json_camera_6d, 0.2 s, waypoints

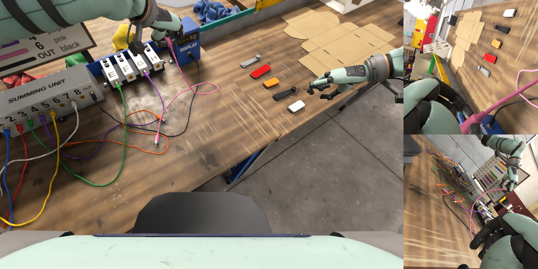R 321 -109 487, -29 40 87, -94 -26 -20, 14, tips 14 21 91, 14 58 92, 5 36 62. L -88 -244 465, -18 12 98, -88 43 -22, 2, tips 15 -28 90, 16 -48 92, 5 -37 53. Base. Head 0 57. Camera 528, 0 -45 -89
{"right": {"position": [0.321, -0.109, 0.487], "rotation": [-0.150, 0.880, -0.451, -0.945, -0.262, -0.197], "gripper": 0.014, "thumb": [0.014, 0.021, 0.091], "index": [0.014, 0.058, 0.092], "middle": [0.005, 0.036, 0.062]}, "left": {"position": [-0.088, -0.244, 0.465], "rotation": [0.447, 0.894, -0.029, -0.876, 0.430, -0.219], "gripper": 0.002, "thumb": [0.015, -0.028, 0.090], "index": [0.016, -0.048, 0.092], "middle": [0.005, -0.037, 0.053]}, "base": [0.000, 0.000, 0.000], "head": [0.002, 1.000]}

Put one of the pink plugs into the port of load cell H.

{"right": {"position": [0.320, -0.109, 0.487], "rotation": [-0.150, 0.880, -0.451, -0.945, -0.261, -0.196], "gripper": 0.014, "thumb": [0.014, 0.021, 0.091], "index": [0.014, 0.058, 0.092], "middle": [0.005, 0.037, 0.061]}, "left": {"position": [-0.098, -0.229, 0.517], "rotation": [0.483, 0.862, -0.154, -0.867, 0.446, -0.222], "gripper": 0.000, "thumb": [0.017, -0.046, 0.080], "index": [0.020, -0.029, 0.076], "middle": [0.005, -0.037, 0.053]}, "base": [0.000, 0.000, 0.000], "head": [0.002, 0.999]}
